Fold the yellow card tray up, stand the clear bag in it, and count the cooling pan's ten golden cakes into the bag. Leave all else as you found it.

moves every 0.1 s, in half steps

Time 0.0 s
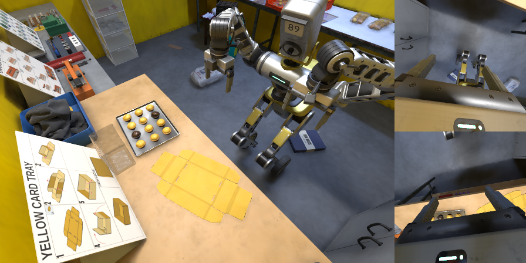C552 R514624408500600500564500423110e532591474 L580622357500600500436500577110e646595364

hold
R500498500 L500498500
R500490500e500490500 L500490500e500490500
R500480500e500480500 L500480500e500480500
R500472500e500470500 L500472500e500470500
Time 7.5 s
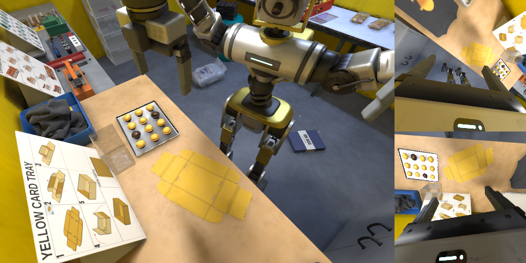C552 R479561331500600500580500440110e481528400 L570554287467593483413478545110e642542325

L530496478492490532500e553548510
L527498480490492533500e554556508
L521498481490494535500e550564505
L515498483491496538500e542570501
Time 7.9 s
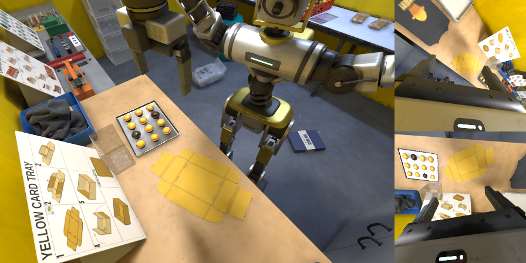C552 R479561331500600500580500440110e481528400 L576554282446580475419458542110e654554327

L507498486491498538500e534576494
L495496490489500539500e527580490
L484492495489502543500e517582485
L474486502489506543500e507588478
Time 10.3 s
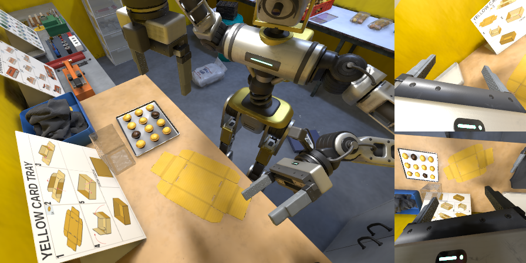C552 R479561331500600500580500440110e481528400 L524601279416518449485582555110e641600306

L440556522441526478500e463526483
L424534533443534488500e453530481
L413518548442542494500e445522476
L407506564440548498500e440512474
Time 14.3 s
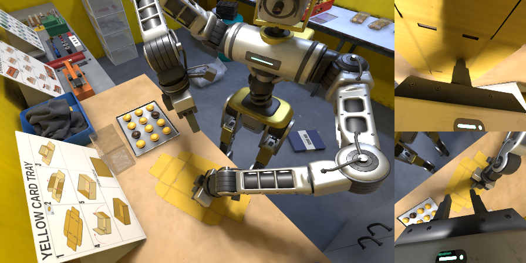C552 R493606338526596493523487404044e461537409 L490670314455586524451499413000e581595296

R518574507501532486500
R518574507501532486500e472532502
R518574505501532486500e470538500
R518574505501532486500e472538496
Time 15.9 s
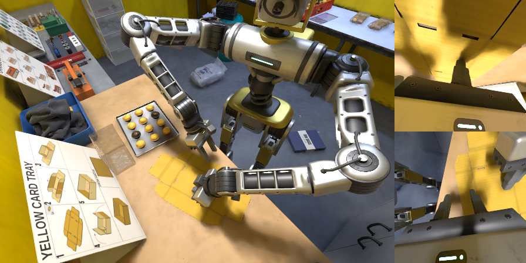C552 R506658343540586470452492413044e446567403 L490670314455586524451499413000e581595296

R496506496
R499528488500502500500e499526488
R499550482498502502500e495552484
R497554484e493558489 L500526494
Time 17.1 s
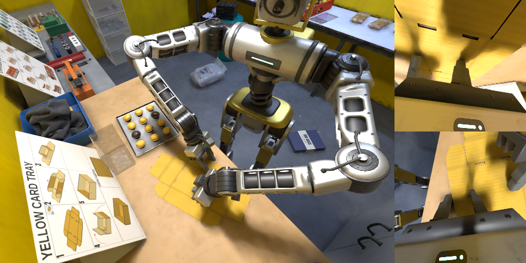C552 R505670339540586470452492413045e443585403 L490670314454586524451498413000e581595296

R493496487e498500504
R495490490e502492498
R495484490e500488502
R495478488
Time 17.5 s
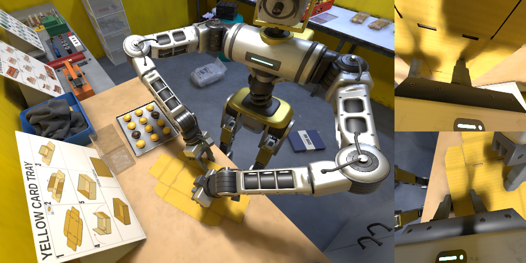C552 R505668338540586469451491413045e443584403 L489670314454586524451498413000e581595296

R493474485
R491474485
R491476483
R487478479
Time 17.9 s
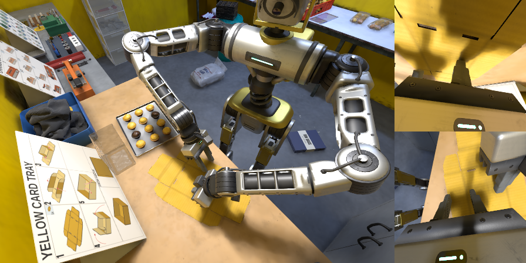C552 R503662335539586468451490413044e443582404 L489670314454586524451498413000e581595296

R486482477
R480488475
R476494472
R470500476
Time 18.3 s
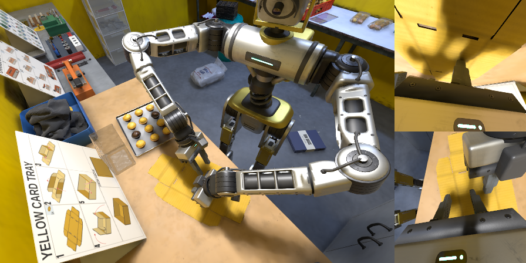C552 R499659330539586468451490413044e443582404 L489670314454586524451498413000e581595296

R465506478
R465510482
R469510482
R475510484
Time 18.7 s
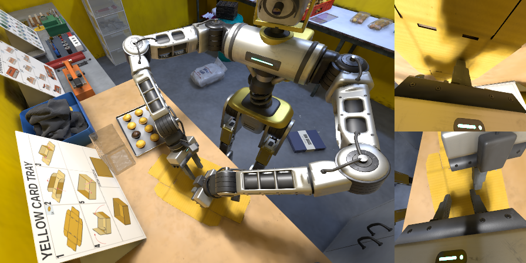C552 R492661326539586468451490413044e443585404 L489670314454586523451498413000e581595296

R481510487
R489508491
hold
R498502498
hold
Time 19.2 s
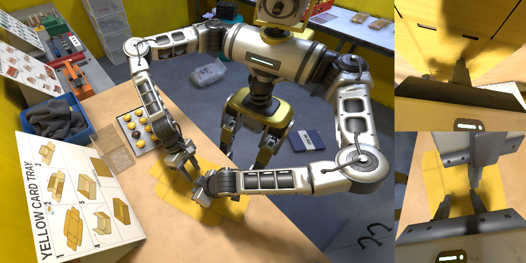C552 R490662325539586468451490413044e443586404 L489670314454586523451498413000e581595296

hold
hold
R496504496
hold
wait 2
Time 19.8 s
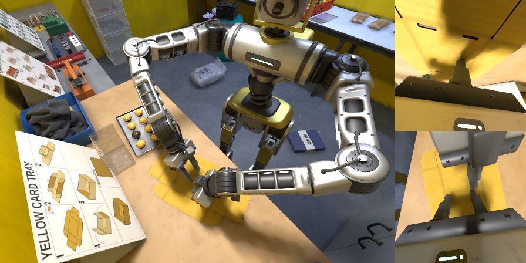C552 R490662325539586468451490413044e443587404 L489670314454586523451498413000e581595296

R511472521502500498500 L504526500
R525448546504500498500e490454529 L504524500
R544464559504500498500 L504526500
R560502558 L504528500
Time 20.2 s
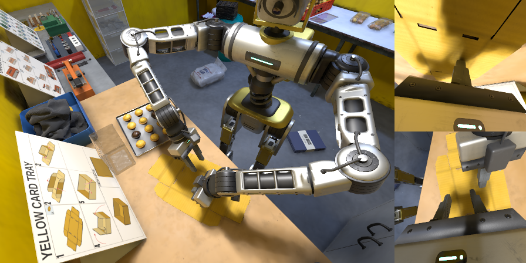C552 R496654334540586470451492413044e441580408 L489670314454586523451498413000e581595296

R555546542498500500500
R543576523496500502500
R523572510
R506550500
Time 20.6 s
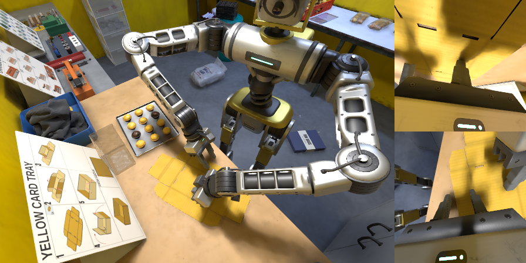C552 R506667340539586468451490413044e443583404 L489670314454586523451498413000e581595296

R496530496e505510488
R494518494e505502490
R493512491e505506492
R491512487
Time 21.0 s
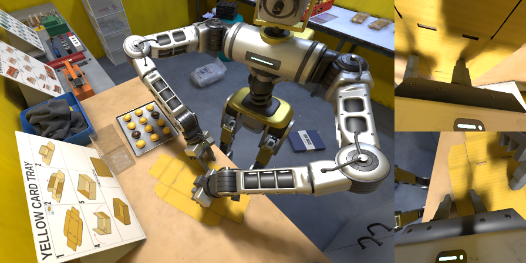C552 R505670340540586469451491413045e443585403 L489670314454586523452497413000e581595296

R489512483
R487510479
R487506479
R493498485
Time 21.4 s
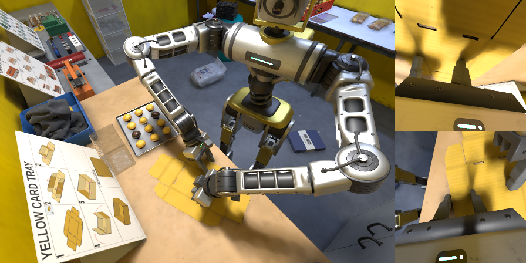C552 R504670338540586470452492413045e443585403 L489670314454586523452497413000e581595296

R495492488
R493484485
R493476483
R491472481 L504528500
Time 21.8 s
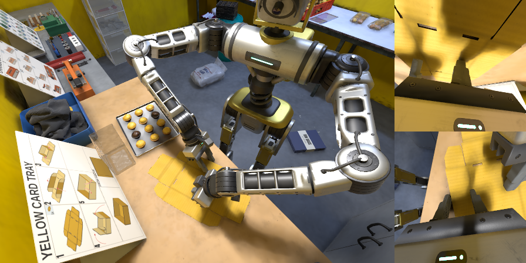C552 R504668338540587470452492413046e443584403 L489670314454586523452497413000e581595296

R488472477
R487476479
R487478479
R486480477
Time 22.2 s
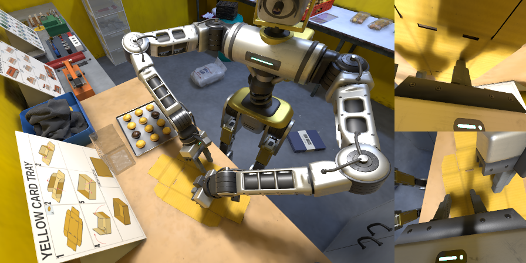C552 R502662334539586468451490413044e443582403 L489670313454586523452497413000e581595296

R482486475
R476492472
R470500476
R465506480
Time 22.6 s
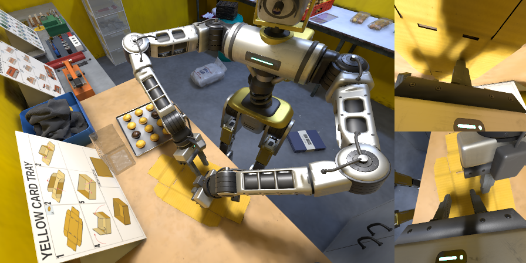C552 R497659328539586468451490413044e443583403 L489670313454586523452497413000e581595296

R465510482
R469510482
R475510484
R481510487
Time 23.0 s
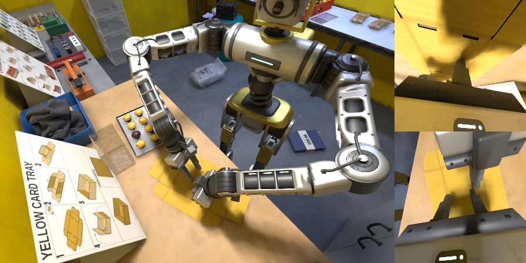C552 R490661325539586468451491413044e443586404 L489670313454586523452497413000e581595296

hold
hold
R498502498
hold
R500498502
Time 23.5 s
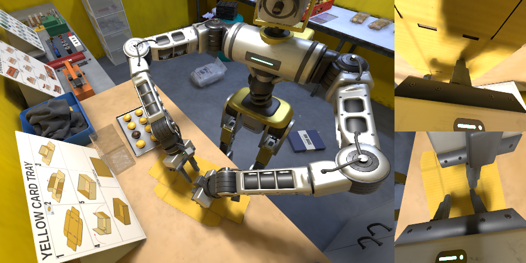C552 R489662324539586468451490413044e443587404 L489670313454586523452497413000e581595296

R512472523502498498500 L504526502
R525450546504498498500e490454529 L504524502
R546466557504500498500 L504526502
R560502558 L504528502
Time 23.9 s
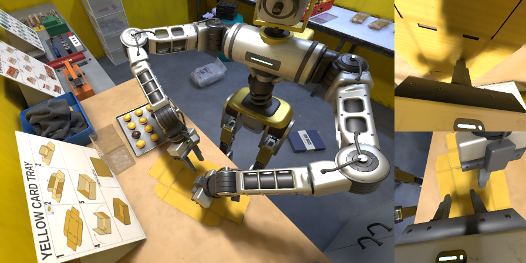C552 R496655333540586470452492413044e442580408 L489670313454586523452498413000e581595296

R555546544498500500500
R543576523496500502500
R523570510
R506550500
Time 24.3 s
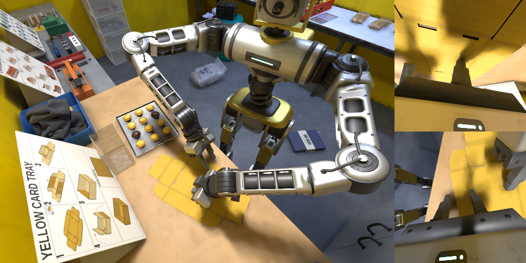C552 R505667340539586469452490413044e443583404 L489670313454586523452498413000e581595296

R496532496
R494520494
R493512491
R491512487
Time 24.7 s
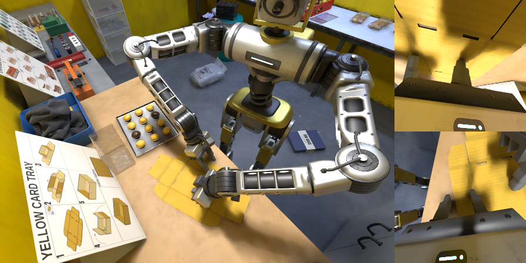C552 R505670339540586469452491413045e443585403 L489670313454586523452497413000e581595296

R489512483
R487510479
R485504479
R489498483
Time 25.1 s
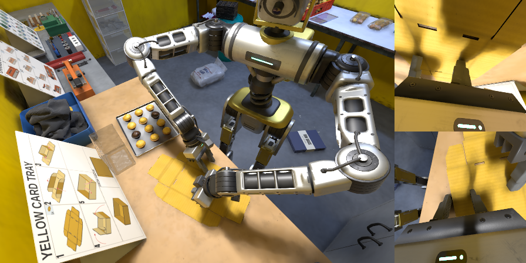C552 R504670338541586470452492413045e443586403 L489670313454586523452497413000e581595296

R493492489
R493484487
R491478485e500482502
R489474481e500480502
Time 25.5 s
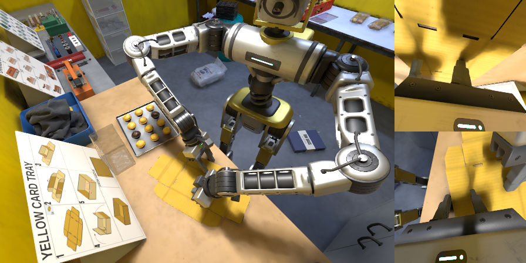C552 R504668338540587470452492413046e443584403 L489670313454586523452497412000e581595296

R488472477
R486470475
R487478479
R486480477
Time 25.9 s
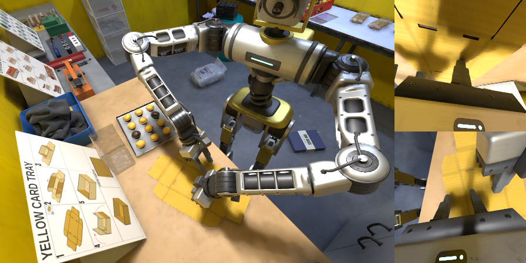C552 R502662333539586469452491413044e443582403 L489670313454586523452497412000e581595296

R482486475
R476492472
R470500476
R465506478
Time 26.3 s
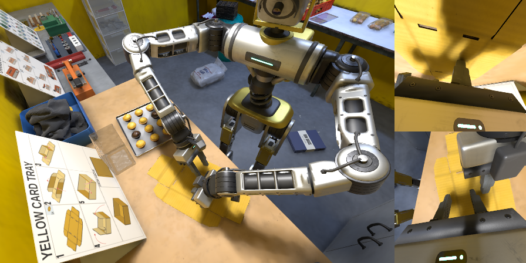C552 R497659328540586469452491413044e443583403 L489670313454586523452497412000e581595296

R465510482
R469510484
R473510484
R481510487
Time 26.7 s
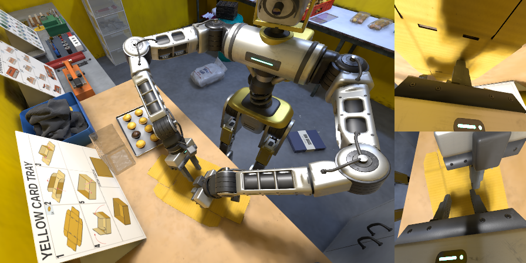C552 R490661325540586469452491413044e443586403 L489670313454586523452497412000e581595296

R491506491
hold
hold
hold
R519502519
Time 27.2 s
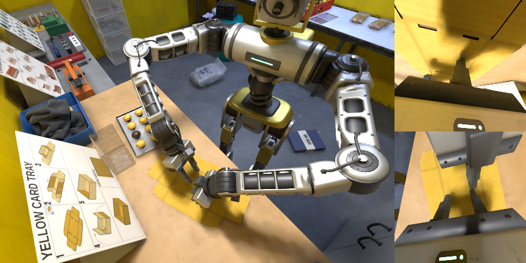C552 R489662324539586469452490413044e443587403 L489670313454586523452497412000e581595296

R539504541e495478512
R552508554e497474508
R558514558e502480500
R549522547
